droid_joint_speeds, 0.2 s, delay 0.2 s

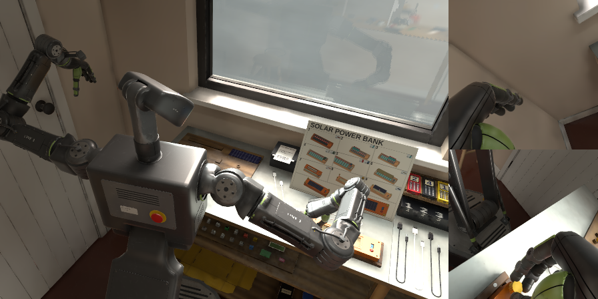R joints -36 67 35 89 107 -102 -111, 231 -499 49, -1 3 -100, -17 99 3, 7, tips 14 35 124, 24 58 126, 6 54 125, -10 40 61, -21 40 55. L joints 109 83 -66 102 89 -97 18, 401 445 395, 0 0 -100, -100 0 0, 96, tips 15 12 123, 21 -106 124, 4 -106 125, -13 -107 122, -28 -104 102. Torso joints 390. Base. Camera -596 -346 1006, 77 17 -62, 24 -97 3

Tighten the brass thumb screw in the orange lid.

[-0.23, -0.78, 0.61, 0.62, -0.48, 0.74, 1.60, 1.00, 0.000, 0.000, 0.000, 0.000, 0.000, 0.000, 0.000, 0.000, 0.000, 0.000, 0.004, -0.008, -0.001, 0.001, -0.007, 0.00, 0.00, 0.00, 0.00, 0.00, 0.00, 0.00, 0.00, 0.000, 0.000, 0.000, 0.000, 0.000, 0.000, 0.000, 0.000, 0.000, 0.000, 0.000, 0.000, 0.000, 0.000, 0.000, 0.000, 0.000, 0.000, 0.00]
